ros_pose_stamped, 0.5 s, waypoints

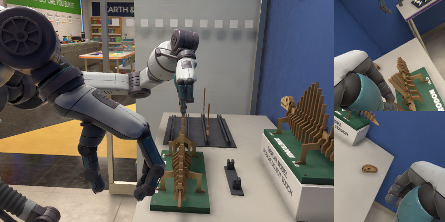R 651 -519 249, 0 -1 -100, 100 0 0, 50, tips 22 23 153, 30 93 155, 6 94 154. L 750 -6 239, 3 -5 -100, -17 98 -5, 0, tips 21 -47 153, 25 -69 155, 9 -56 79. Base. Camera 754 -917 489, -6 96 -28, 100 7 1
right_pose: {position: {x: 0.6515, y: -0.5193, z: 0.2486}, orientation: {x: 0.706, y: 0.708, z: -0.003, w: 0.003}}
right_gripper: {position: 0.0502}
right_thumb: {thumb_x: 0.0215, thumb_y: 0.0229, thumb_z: 0.1529}
right_index: {index_x: 0.0297, index_y: 0.0934, index_z: 0.1547}
right_middle: {middle_x: 0.0060, middle_y: 0.0936, middle_z: 0.1540}
left_pose: {position: {x: 0.7500, y: -0.0057, z: 0.2389}, orientation: {x: -0.085, y: 0.996, z: -0.026, w: 0.014}}
left_gripper: {position: 0.0000}
left_thumb: {thumb_x: 0.0215, thumb_y: -0.0472, thumb_z: 0.1526}
left_index: {index_x: 0.0247, index_y: -0.0685, index_z: 0.1549}
left_middle: {middle_x: 0.0087, middle_y: -0.0555, middle_z: 0.0786}
base: {forward: 0.0000, left: 0.0000, turn_left: 0.000}

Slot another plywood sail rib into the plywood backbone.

right_pose: {position: {x: 0.6517, y: -0.5188, z: 0.2487}, orientation: {x: 0.706, y: 0.708, z: -0.003, w: 0.003}}
right_thumb: {thumb_x: 0.0217, thumb_y: 0.0227, thumb_z: 0.1529}
right_index: {index_x: 0.0296, index_y: 0.0935, index_z: 0.1547}
right_middle: {middle_x: 0.0060, middle_y: 0.0937, middle_z: 0.1540}
left_pose: {position: {x: 0.7503, y: -0.0047, z: 0.2206}, orientation: {x: -0.085, y: 0.996, z: -0.026, w: 0.015}}
left_thumb: {thumb_x: 0.0229, thumb_y: -0.0540, thumb_z: 0.1508}
left_index: {index_x: 0.0259, index_y: -0.0606, index_z: 0.1522}
left_middle: {middle_x: 0.0087, middle_y: -0.0547, middle_z: 0.0791}
base: {forward: 0.0002, left: 0.0000, turn_left: 0.000}
